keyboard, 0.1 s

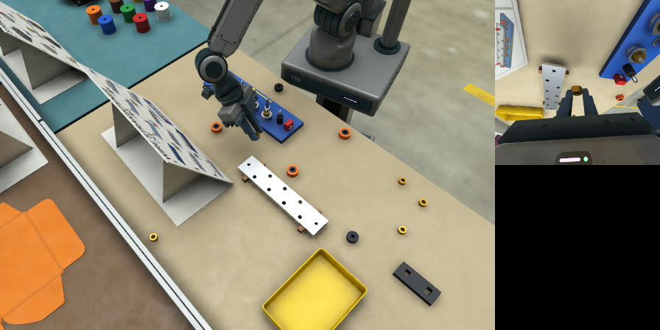R -12 781 619, 45 86 -24, 46 1 89, 19. Base. Camera 883, -4 83 55, 100 4 0

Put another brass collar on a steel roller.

> a6 r1 w27 x19
